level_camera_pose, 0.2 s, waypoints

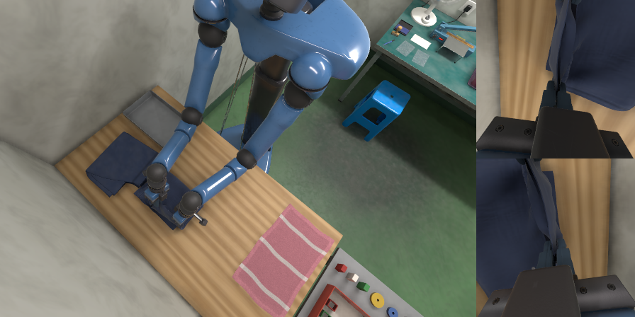R -287 1090 195, -16 92 -36, -59 -38 -71, 10. L -179 1092 115, -32 92 -22, 60 38 71, 6. Base. Camera 1178, 7 93 36, 100 -8 0
R428773299484592464441462429010 L455773279468592478560538571006 B500500500

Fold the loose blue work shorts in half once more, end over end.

R422775292485592465441463429007 L450775273469593478560537571005
